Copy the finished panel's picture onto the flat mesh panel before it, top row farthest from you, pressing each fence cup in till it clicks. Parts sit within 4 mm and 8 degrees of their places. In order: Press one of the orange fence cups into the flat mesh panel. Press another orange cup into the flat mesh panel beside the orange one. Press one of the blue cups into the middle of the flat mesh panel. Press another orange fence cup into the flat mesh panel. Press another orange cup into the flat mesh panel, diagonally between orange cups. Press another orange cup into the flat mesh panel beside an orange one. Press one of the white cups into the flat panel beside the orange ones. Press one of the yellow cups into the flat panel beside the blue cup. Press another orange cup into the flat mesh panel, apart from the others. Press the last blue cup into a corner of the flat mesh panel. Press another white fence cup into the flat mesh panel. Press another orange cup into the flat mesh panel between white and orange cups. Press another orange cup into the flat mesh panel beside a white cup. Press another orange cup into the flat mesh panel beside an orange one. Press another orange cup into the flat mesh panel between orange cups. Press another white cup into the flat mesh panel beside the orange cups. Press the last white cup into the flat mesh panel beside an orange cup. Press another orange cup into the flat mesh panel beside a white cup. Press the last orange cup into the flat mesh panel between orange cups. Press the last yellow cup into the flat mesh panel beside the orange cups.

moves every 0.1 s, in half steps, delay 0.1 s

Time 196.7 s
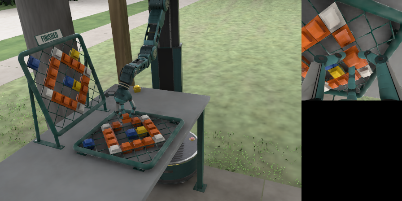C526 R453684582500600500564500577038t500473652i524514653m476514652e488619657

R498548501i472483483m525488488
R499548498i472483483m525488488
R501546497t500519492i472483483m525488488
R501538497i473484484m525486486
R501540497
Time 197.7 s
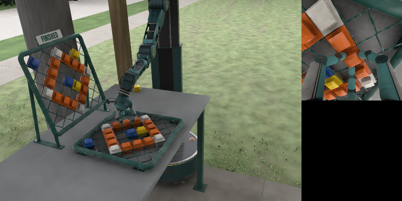C526 R452693583500600501564499577038t500475651i525514652m476514651e487616654

hold
hold
R496504489
R497498491
R499496490
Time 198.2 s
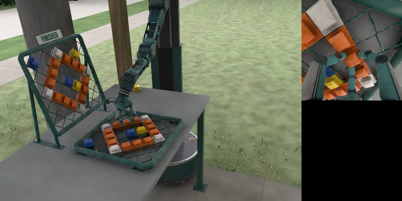C526 R452693583500600500564500577038t500474651i525514652m476514651e486615653

hold
hold
R496498489t500514494i479488489m520489491
R496500489t500505498i492496497m507496498
R496496489t500499500i501500500m499500500
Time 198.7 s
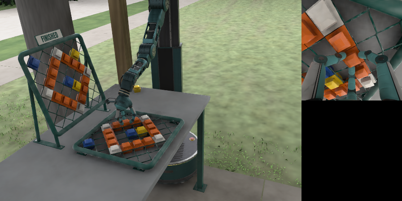C526 R452693583500600501564499577038t500474651i525514653m476514651e487616654

R497486491t500499500i501501500
R497466492498502501500t500498500i502501500m499501500
R499450504500506500500t500497500i503501500m500500499
R503456539500516500500t500494500i506503500m497502500
R506476572500528500500t500490501i508505500m493504501
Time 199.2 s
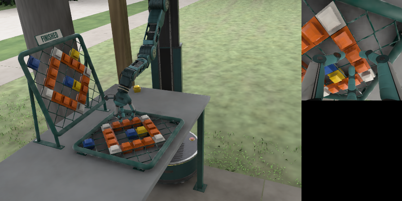C526 R452686582500600500566500575044t500471651i527516653m473515651e487618656

R507492593502536499500
R505496595502538499500t500494501
R506500597502538499500m498501500
R507502599502540499500
R507502599502540499500t500499500m499501500
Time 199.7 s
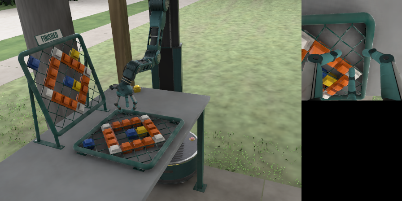C526 R454684606500600499586500551062t500461652i535520653m467519652e494631674

R507500599503540501500
R507500599503538501500
R507500599502538499500
R507502599502540499500
R506502597502540499500
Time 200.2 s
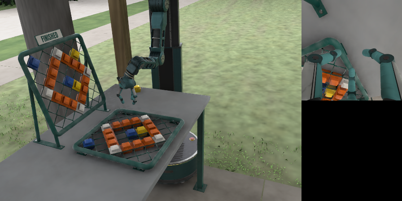C526 R455683632500600499598500518063t500460652i535520653m466520652e500638692

R506500597502538499500
R508500597502538499500
R508500597502538499500
R506500597503540501500
R506500597503540501500
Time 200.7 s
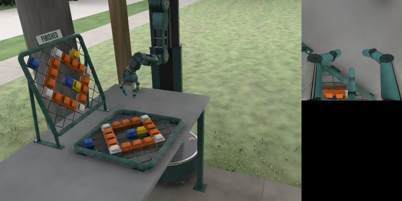C526 R457683657500600500598500483063t500460652i535520653m466520652e507641707

R506502597502538499500
R508502597500538500500
R508500597500538500500
R508500597502538499500
R505500595502538499500
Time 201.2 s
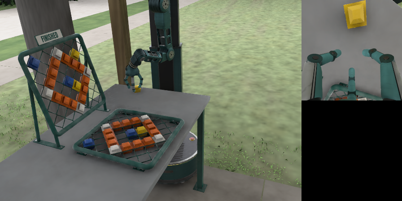C526 R459683682500600499586499450063t500460652i535520653m466520652e517640720

R506500591503536501500
R505500583503534501500
R506504566502526499500
R504508547502518499500
R500512525503510501500
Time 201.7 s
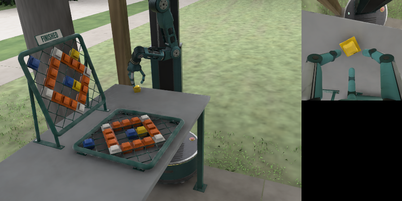C526 R460684704501600500568499426063t500460652i535520653m466520652e530638721

R501514508
R500510500
R500504500500500500500
hold
hold
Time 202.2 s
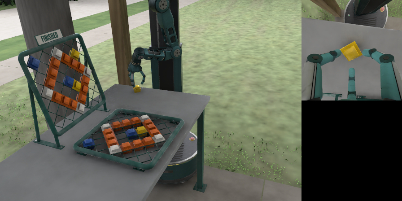C526 R460686705500600500566500425063t500460652i535520653m466520652e531638721

R498518501500498500500t500502500i497498500m502499500
R497534503t500508500i492496500m507496500
R497536503t500512500i489494500m510494500
R499524503t500512500i489494500m510494500
R500512500i493496500
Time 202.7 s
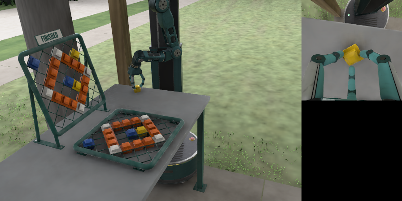C526 R460692706500600500567500426042t500471652i525515653m474515652e531637721

R500506500t500506498i492495497m508496497
Rt500513494i482490491m518490491
R500502500t500521490i474485485m527485485
R500478500
R499450498i476486487
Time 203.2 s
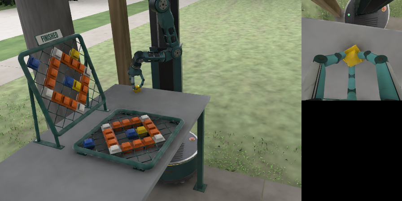C526 R460692706500600500567500426036t500474652i522513651m476514651e531637721

R499434496500498500500
R499434492500496500500
R498452475500488500500
R495472455499480498500
R492488433499470498500
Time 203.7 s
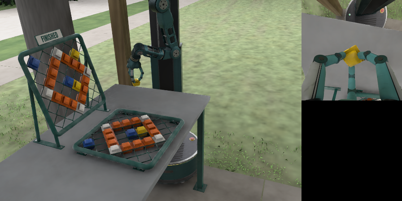C526 R460678702500600500571500430036t500474652i522513651m476514651e528638721

R490496417500464500500
R490500410500460500500
R490500410500460500500
R490500410497460499500
R490500410497460499500
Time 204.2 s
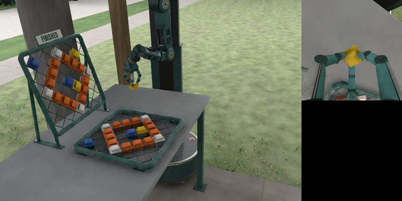C526 R457677681500600501590500456036t500474652i522513651m476514651e517640719

R491500412498460501500
R491500412498462501500
R491500412498462501500
R490500410499460498500
R491500412499460498500
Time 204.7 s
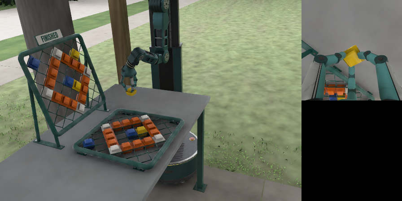C526 R455677656500600501600500494036t500474652i522513651m476514651e506641706

R490500410498460501500m525484486
R490500410498460501500m524484486
R491498412498460501500m524484486
R491498412498462501500m524484487
R491500412498462501500m524484487
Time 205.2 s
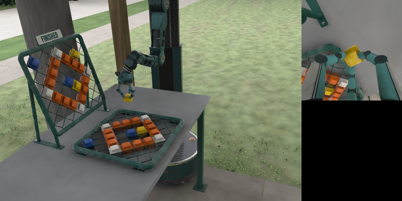C526 R452677632500600501595500530036t500474652i522513651m476514651e499639693

R490500410497460499500i477487488m524484487
R491500412497460499500m524484486
R491498412498460501500m524484486
R491498412498462501500m524484486
R492498416498464501500m524484487
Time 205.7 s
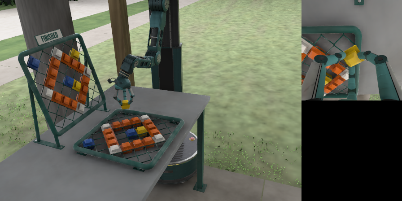C526 R450677609500600500579500561036t500474652i522513651m476514651e493633678

R493500424500466500500m524484487
R494504441500472500500m524484486
R494510458498480501500m524484486
R497516480m524484486
R500518494m524483486
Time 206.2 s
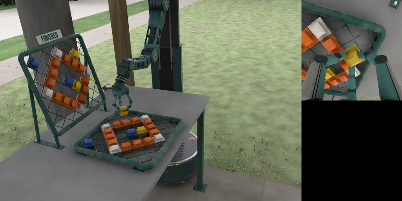C526 R448679595500600501564499577036t500474652i522513651m476514651e489627668

R500512500m524483486
Rm524483486
Rm524483486
Rm524483486
R500502500m524483486
R499520503m524483486
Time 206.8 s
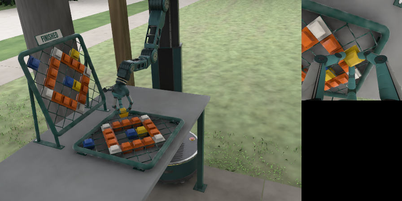C526 R448681595500600500564500577036t500474652i522513651m476514651e488627668

R497540503i477487488m524483486
R496550501500502500500i477487488m524483486
R497550499i477487488m524483486
R500546500i477487488m524483486
R500542500i477487488m524483486
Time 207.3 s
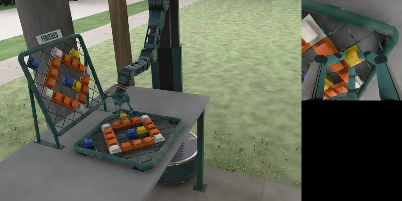C526 R448693595500600500565500576036t500474652i522513651m476514651e488626668

R500534500t500519491i476486486
R498534501
R498516501
R498496501
R498492501
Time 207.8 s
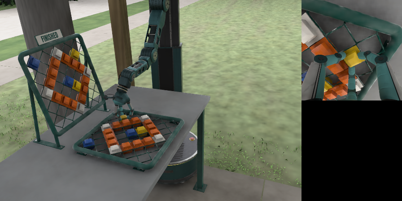C526 R448693595500600499565501576036t500474651i522513651m476514651e488626667

hold
hold
hold
R497496499t500515494i482489491m519489491
Rt500505499i494496498m507496498
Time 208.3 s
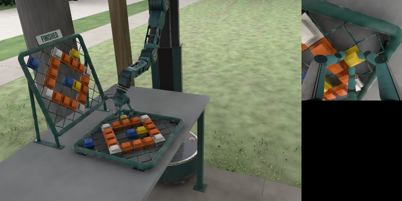C526 R448693595500600500565500576036t500474651i522513651m476514651e488627668

R498492501t500499500i501500500m500500501
R498484501t500499500m499500500
R499470498t500499499i501501499m499500499
R503454501t500498500i502501500m499500499
R509440514t500494500i506504500m495503499
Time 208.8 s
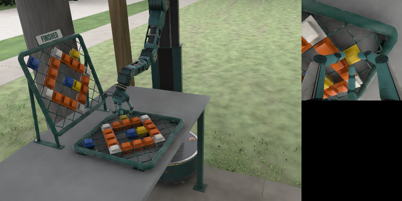C526 R448687595500600500565500576041t500471651i524514651m474515651e488627668

R516428528t500488501i512507501m490506501
R519422536t500483501i516509501m486508501
R519420538
R519422538t500492500m493504500
R518428534i503502500
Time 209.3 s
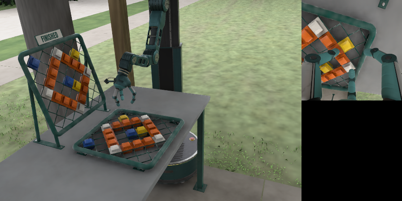C526 R452669603500600499565501576075t500454652i539523652m461523652e491630673

R512454521
R505482509
hold
R499500498
hold
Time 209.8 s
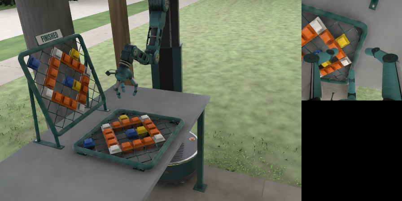C526 R454661607500600500565500576079t500452652i541524652m459524652e491631674

hold
hold
hold
hold
hold
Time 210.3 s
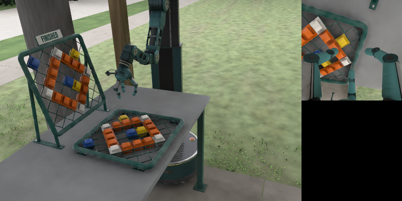C526 R454661607500600500565500576079t500452652i541524652m459524652e491631674

hold
hold
hold
hold
hold
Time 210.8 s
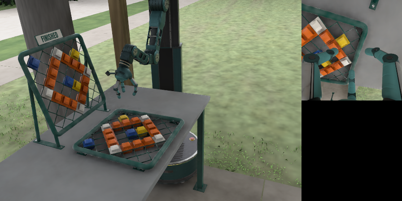C526 R454661607500600500565500576079t500452652i541524652m459524652e491631674

done
